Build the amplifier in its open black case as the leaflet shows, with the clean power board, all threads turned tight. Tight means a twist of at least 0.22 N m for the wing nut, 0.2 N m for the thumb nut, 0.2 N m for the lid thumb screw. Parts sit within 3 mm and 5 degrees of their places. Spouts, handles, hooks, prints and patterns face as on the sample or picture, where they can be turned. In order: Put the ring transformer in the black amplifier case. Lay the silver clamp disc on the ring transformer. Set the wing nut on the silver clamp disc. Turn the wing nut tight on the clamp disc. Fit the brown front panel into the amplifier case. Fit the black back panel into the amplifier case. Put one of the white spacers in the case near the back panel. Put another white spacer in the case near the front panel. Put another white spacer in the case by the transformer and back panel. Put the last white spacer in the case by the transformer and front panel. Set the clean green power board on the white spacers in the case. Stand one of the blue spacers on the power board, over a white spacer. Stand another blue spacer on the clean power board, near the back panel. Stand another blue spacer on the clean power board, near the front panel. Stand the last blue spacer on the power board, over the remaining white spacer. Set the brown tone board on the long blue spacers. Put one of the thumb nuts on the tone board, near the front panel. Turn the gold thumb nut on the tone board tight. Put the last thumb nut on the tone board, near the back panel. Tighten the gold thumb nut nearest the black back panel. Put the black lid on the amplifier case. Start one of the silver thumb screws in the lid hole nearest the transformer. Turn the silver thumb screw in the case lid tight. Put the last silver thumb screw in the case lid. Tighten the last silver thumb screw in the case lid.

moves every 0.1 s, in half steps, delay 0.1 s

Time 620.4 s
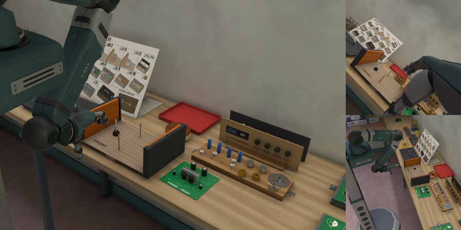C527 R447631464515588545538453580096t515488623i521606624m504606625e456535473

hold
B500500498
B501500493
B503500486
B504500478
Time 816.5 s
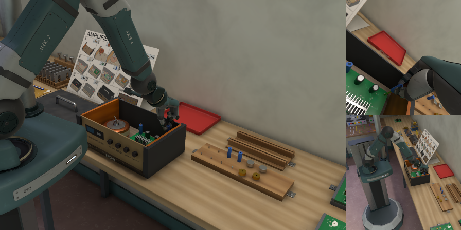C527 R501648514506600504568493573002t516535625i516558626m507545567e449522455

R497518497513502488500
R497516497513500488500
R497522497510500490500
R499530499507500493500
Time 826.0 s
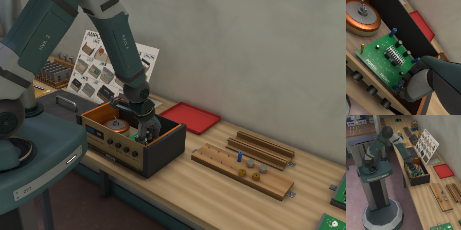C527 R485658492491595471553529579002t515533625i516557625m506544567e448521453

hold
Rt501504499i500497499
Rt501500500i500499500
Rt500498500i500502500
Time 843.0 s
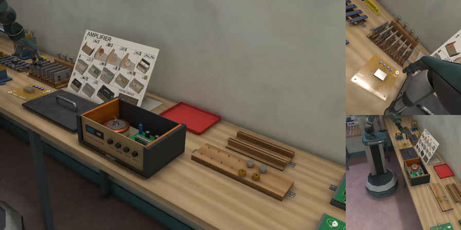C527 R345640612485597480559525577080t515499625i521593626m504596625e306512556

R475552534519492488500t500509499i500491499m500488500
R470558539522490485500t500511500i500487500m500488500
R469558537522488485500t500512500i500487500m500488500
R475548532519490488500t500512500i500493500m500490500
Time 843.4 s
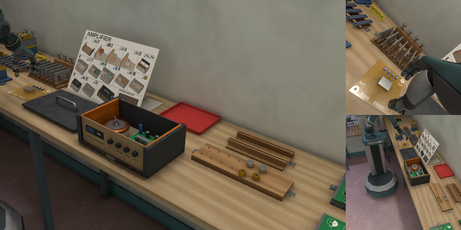C527 R340652620496600493555508583056t515510624i521581625m504582625e309517566

R482534522514494492500t501504500i500499500m500499500
R490518512510498496500t500502500i500496500m500496500
Rt500498500i500499500m500499500
Rt500504500i500497500m500497500
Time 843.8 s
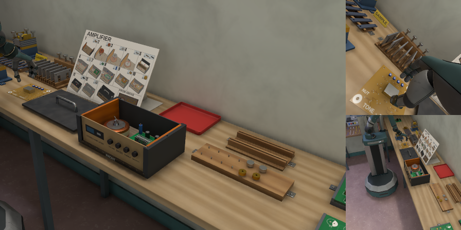C527 R338656623500600500553500585046t515516624i521577625m504577625e310521571

R497500500t500503500i500498500m500498500
Rt500505500i500497500
R503510500499498499500t500502500i500498500m500498500
R506526500t500501500i501500500m500499500
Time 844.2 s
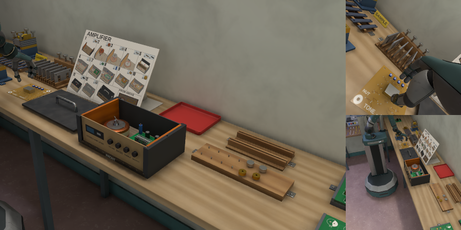C527 R338657624500600500552500585040t515519624i521574625m504575625e310522572

R507544502499498499500t500499500i500501500m500501500
R507556502499498499500m500501500
R504554502
R503538500
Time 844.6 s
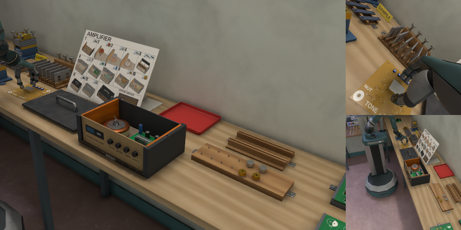C527 R339668624501600499551500586042t515519624i521575625m504575625e315530579

R500520500
R499508499
hold
hold
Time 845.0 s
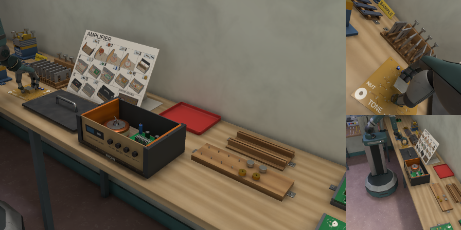C527 R339671624501600499551500586042t515519624i521575625m504575625e316532581

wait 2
Rt500507500i500493500m500493500
Rt500512500i500489500m500488500
Rt500512500i500489500m500488500
Rt500501500i500500499m500500499
Rt501506498i500498499m500500499
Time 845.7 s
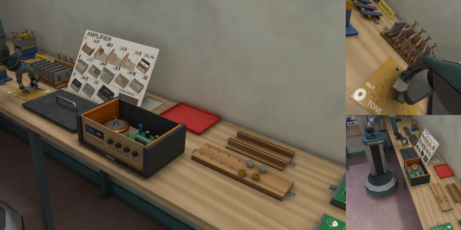C527 R339670624501600499551500586027t515525625i521567626m504567626e316532581

Rt501512496i500495498m500498498
R500496500t501513497i500493499
R500478500i500492498m500494498
R500456500i500491498
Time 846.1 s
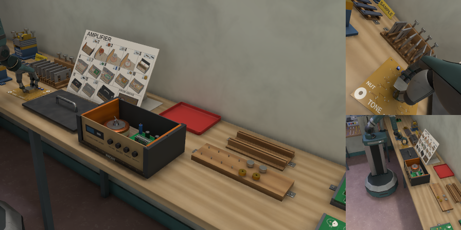C527 R339670624501600499551500586026t515528624i521568625m504568625e315531580

R500428497
R501406499t501512497
R501392499
R510394499500502500500
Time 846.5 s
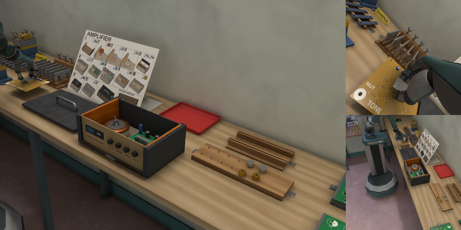C527 R339653624501600499551500586026t515527624i521567625m504567625e308517567

R537412493500508500500
R561438487500514500500
R560470488500514500500
R546490493500510500500
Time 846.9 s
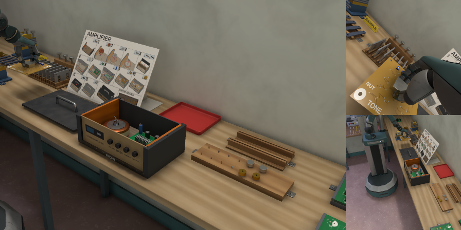C527 R348637622501600499557500582026t515527624i521567625m504567625e305511556

R524500494
R510500496500502500500
hold
hold
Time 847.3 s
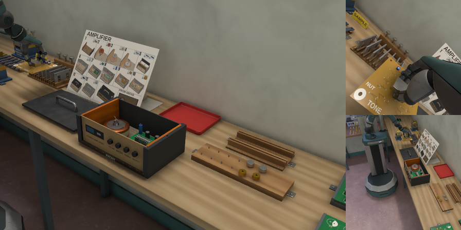C527 R352637621501600499560500580026t515527624i521567625m504567625e306512557

hold
hold
B503500499
B511500496
B522500493
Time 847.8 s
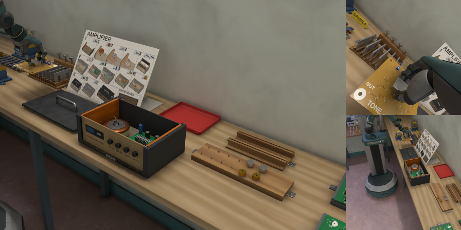C527 R353637620501600499560500580026t515527624i521567625m504567625e308512555

B533500490
B543499487
B552499484
B558499484
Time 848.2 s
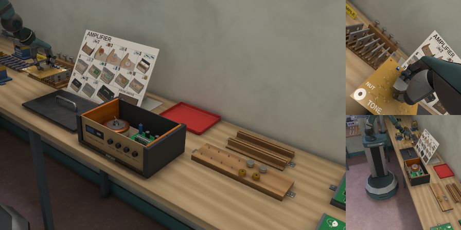C527 R371637606501600499564500577026t515527624i521567625m504567625e322512543

B563499483
B567499480
B569499480
B568499480
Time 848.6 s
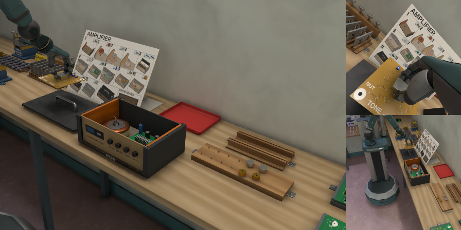C527 R397637583501600499568500574026t515527624i521567625m504567625e345512523

B565499480
B560499481
B555499483
B548499486
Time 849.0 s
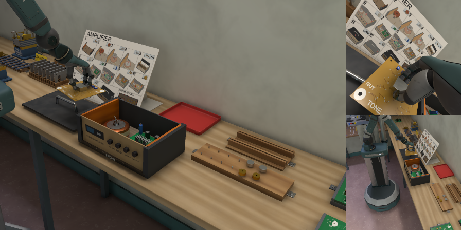C527 R420637559501600499572500570026t515527624i521567625m504567625e365512503

B539499489
B528500493
B517500496
B507500498
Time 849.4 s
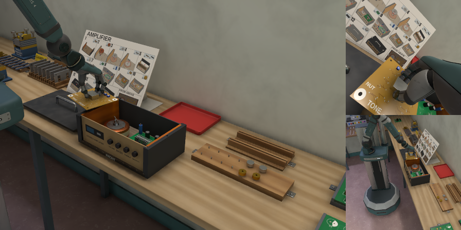C527 R431637548501600499573500568026t515527624i521567625m504567625e374512493

B507500501
B515500505
Rm501496499 B527500510
B538500514
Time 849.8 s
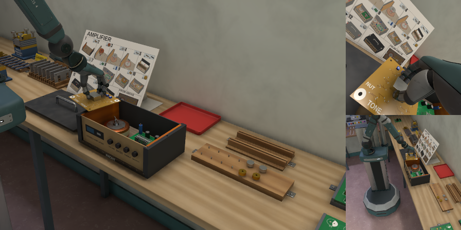C527 R434637544501600499573500569026t515527624i521567625m504567625e378512488

B548501518
B555501520
B560501521
B564501522
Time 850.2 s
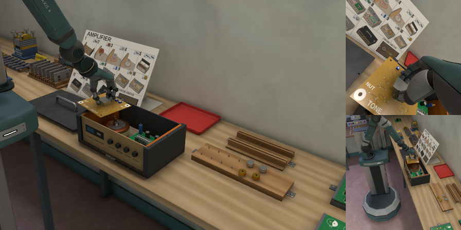C527 R446637534501600499569500573026t515527624i522567625m505568625e393512475

B568501524
B568501524
R500500500 B567501524
B563501523
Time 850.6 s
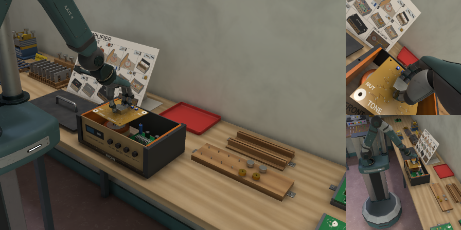C527 R463637521501600499563500577026t515527624i522567625m505568625e414512459

B558501521
B552501518
R500498500 B544501515
B534501511
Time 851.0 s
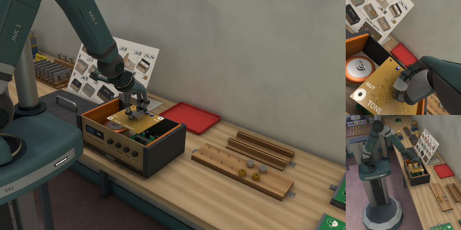C527 R476637512501600499559500581026t515527624i522567625m505568625e431512447

B524500508
B513500503
hold
hold
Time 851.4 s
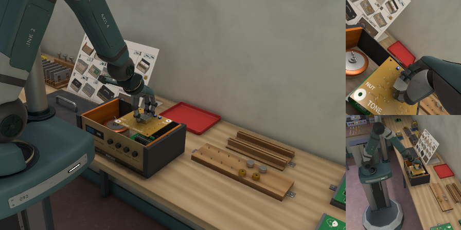C527 R480637509501600499558500582026t515527624i522567625m505568625e436512444

hold
hold
hold
hold
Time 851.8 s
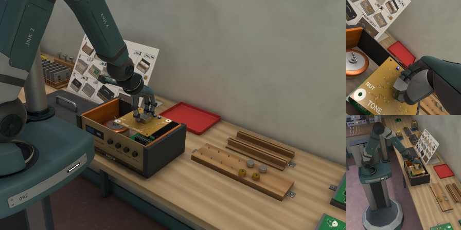C527 R480637510501600499558500582026t515527624i522567625m505568625e436512444

hold
R501512507501502501500
R501524513503504503500
R501538510
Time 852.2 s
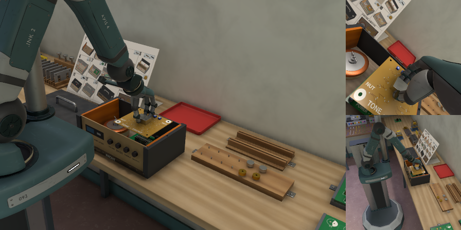C527 R480639511500600500559500581026t515527624i522567625m505568625e437513446

R500546506501502501500
R500540503
R500528500
hold
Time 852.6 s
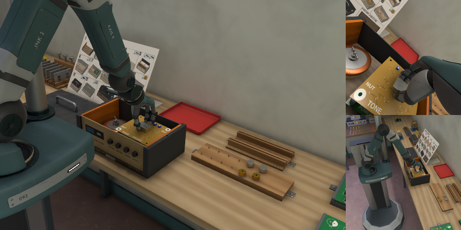C527 R480648512499600501560500580026t515527624i522567625m505568625e441518452

hold
hold
R500500500
R500502500
R500508500
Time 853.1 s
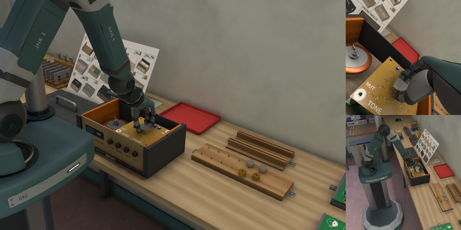C527 R480648512499600501560500580026t515527624i522567625m505568625e442518452

R500516500
R500518500
R500516500
R499516499
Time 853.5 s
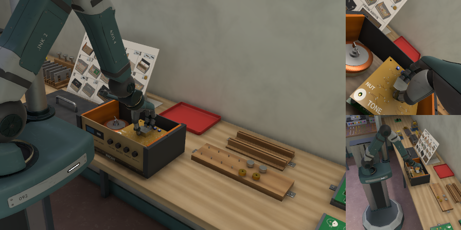C527 R480651512499600501560500580026t515527624i522567625m505568625e443520454

R499514499
R500508500
hold
hold
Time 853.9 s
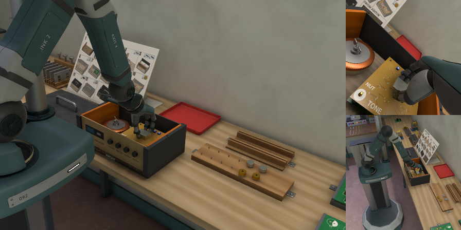C527 R480654512499600501560500580026t515527624i522567625m505568625e444521456

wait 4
R499500501t502513496i499492498
hold
hold
hold
R500502500t501506498i500496499m500498499
Rt500500501i501500500m500499500
Rt500498500i500502500m500502500
Rt500496500i500505500m500505500
hold
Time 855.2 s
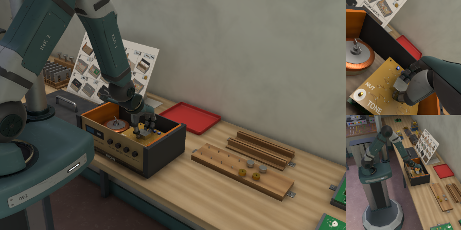C527 R480654512499600501560500580029t515525624i522568625m505569625e444522456

Ri500502500
Rt500498500i500501500
hold
R500490500
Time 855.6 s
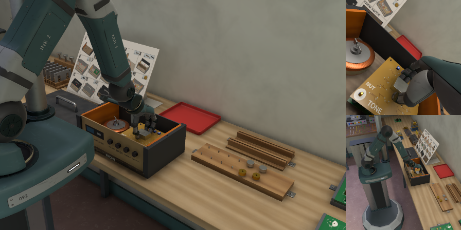C527 R480654512499600501560500580036t515522624i521572625m505572625e444522456

R499474499i500501500
R499454499
R500438500
R500438500m499500500
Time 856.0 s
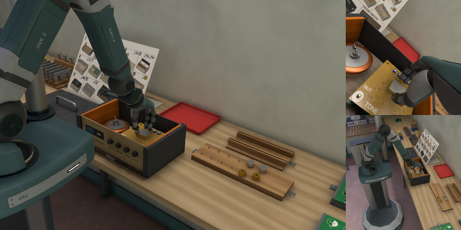C527 R480645512499600501560500580037t515521624i521573625m505572625e440516450

R500454500
R500472500
hold
hold
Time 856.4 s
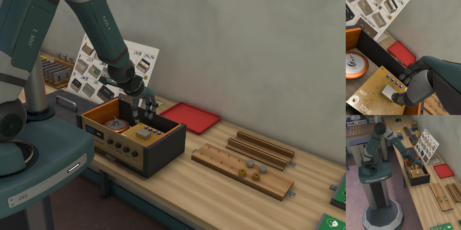C527 R480638512499600501560500580037t515521624i521573625m504572625e437513446

hold
B504500500
B516500500
B532500499
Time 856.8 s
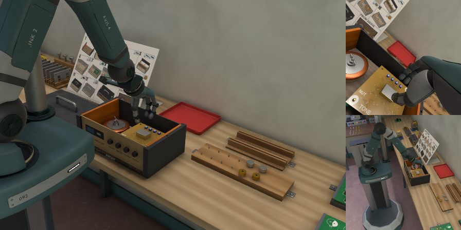C527 R481638511500600500560500580037t515521624i521573625m504572625e439513444

B545500498
B553500498
B554500498
B547500498
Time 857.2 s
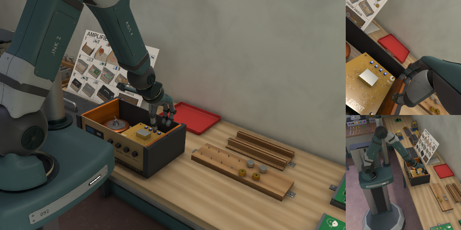C527 R500638498499600501560500580037t515521624i521573625m504572625e456513432

B535500498
B519500499
B506500504
B501500516
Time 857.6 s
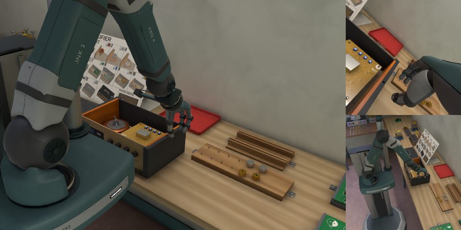C527 R508638492499600501560500580037t515521624i521573625m504572625e465513427

B504500532
R501500499 B508500547
R500500500 B510501558
B511501566
